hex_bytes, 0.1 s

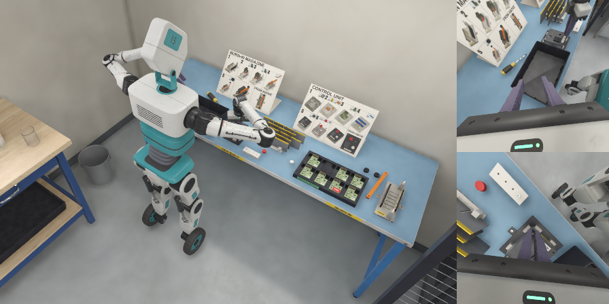R 111 1446 1457, 0 100 0, -100 0 -5, 8. L -223 1254 1695, 58 82 0, 0 0 -100, 48. Base. Camera 1505, 3 74 67, 100 -4 0

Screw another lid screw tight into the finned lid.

80080080080280086FFFF800800800800800800A05800800800
